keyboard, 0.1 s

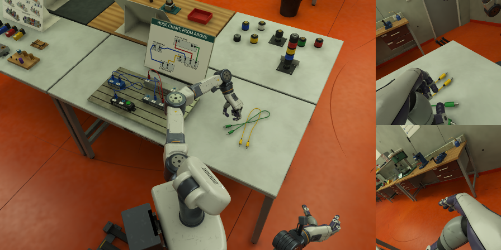R 446 1165 491, 32 38 87, 93 5 -36, 96, tips 15 -12 123, 21 106 124, 4 106 125, -13 107 122, -28 104 102. L 171 1304 1065, -16 95 -28, -79 5 61, 12, tips 17 -28 106, 17 -66 108, 6 -43 75, -10 -40 66, -22 -39 60. Base. Camera 1400, -3 78 62, 100 4 0

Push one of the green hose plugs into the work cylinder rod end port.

L> d6 f10 s3 k2 j2
